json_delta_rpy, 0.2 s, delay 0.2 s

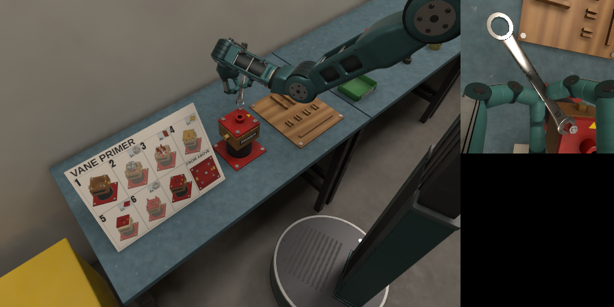R 568 -122 170, -20 -27 -94, -79 61 -1, 7, tips 0 -8 135, 18 10 137, -7 4 136. Base. Camera 96 670 950, 34 -52 -78, -85 -53 -2

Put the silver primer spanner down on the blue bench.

{"arm": {"position": {"x": -11.2, "y": -4.5, "z": 0.1}, "rotation": {"roll": -0.1, "pitch": -0.1, "yaw": -7.9}, "grip": 0.00}}
